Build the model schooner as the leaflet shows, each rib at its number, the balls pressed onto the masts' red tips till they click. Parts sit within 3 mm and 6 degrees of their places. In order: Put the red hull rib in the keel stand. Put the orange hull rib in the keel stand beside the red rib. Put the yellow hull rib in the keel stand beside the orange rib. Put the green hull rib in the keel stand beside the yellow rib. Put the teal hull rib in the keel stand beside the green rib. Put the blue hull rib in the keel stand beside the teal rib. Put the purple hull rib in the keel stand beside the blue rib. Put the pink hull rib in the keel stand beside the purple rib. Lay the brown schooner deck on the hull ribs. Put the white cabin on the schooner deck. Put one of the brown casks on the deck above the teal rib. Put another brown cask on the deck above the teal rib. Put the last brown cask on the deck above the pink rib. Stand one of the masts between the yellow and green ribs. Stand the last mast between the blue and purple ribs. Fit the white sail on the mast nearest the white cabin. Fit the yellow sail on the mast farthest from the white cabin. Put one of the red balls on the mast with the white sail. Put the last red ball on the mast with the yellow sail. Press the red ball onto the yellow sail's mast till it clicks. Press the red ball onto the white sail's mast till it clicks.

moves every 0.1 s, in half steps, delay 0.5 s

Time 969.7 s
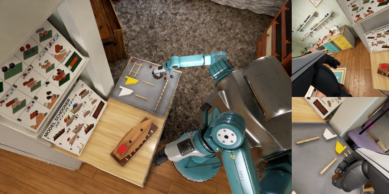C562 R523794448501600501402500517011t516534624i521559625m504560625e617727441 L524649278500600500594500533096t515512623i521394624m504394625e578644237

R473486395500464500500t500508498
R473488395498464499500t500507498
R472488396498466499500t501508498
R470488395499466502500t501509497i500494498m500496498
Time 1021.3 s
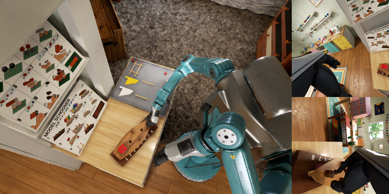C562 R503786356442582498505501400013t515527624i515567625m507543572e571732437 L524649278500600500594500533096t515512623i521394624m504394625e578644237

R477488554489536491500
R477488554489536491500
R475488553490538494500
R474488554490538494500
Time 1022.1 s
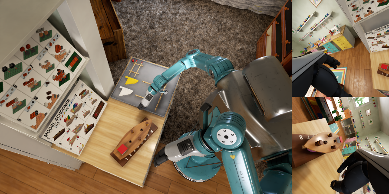C562 R492776383456589510455488411014t515527624i516567625m506543574e579728443 L524649278500600500594500533096t515512623i521394624m504394625e578644237

R474488554491538492500
R475488553488536493500
R476488555488536493500
R476488555489536491500
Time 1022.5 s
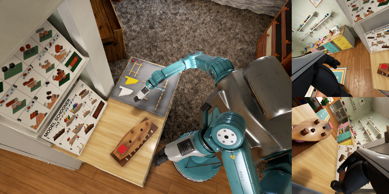C562 R487773394464592514433485428014t515527624i516567625m506543574e581731442 L524649278500600500594500533096t515512623i521394624m504394625e578644237

R476488555491536492500
R476488555491536492500
R476488555489536491500
R476488555488538493500
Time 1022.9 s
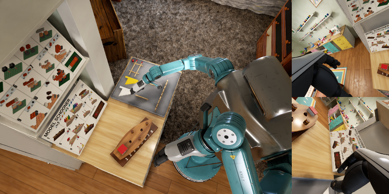C562 R482771406474596514415484450014t515527624i516567625m506543574e580733439 L524649278500600500594500533096t515512623i521394624m504394625e578644237

R476488555490538494500
R476490555491536492500
R475488557489536491500
R473486561489536491500
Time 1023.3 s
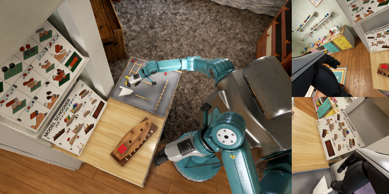C562 R478769416482598513405487471014t515527624i516567625m506543574e576734437 L524649278500600500594500533096t515512623i521394624m504394625e578644237

R473486563491534492500
R474488562494526494500
R479490553495518497500
R487494532
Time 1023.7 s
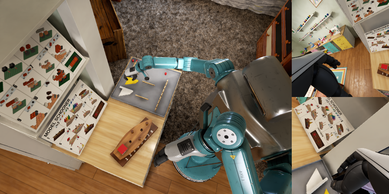C562 R472766429492599507400492502014t515527624i516567625m506543574e570733436 L524649278500600500594500533096t515512623i521394624m504394625e578644237

hold
hold
hold
B497497498
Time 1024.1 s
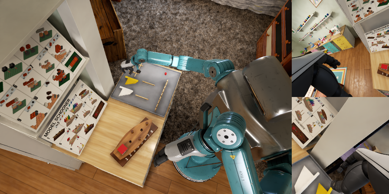C562 R467764441500600501403499526014t515527624i516567625m506543574e562729435 L524649278500600500594500533096t515512623i521394624m504394625e578644237

B490487494
B481475488
B473465484
B470460482
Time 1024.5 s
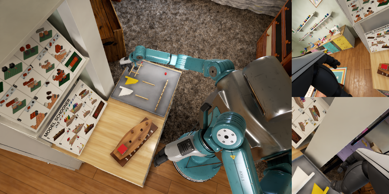C562 R465763445500600499404500529014t515527624i516567625m506543574e560728435 L524649278500600500594500533096t515512623i521394624m504394625e578644237

B471462482
B477470486
B486483492
hold
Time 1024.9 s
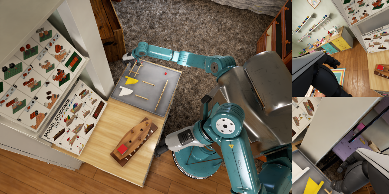C562 R471763457500600500405500532014t515527624i516567625m506543574e564728442 L525650289500600500595499531096t515512623i521394624m504394625e579644244

hold
hold
hold
hold
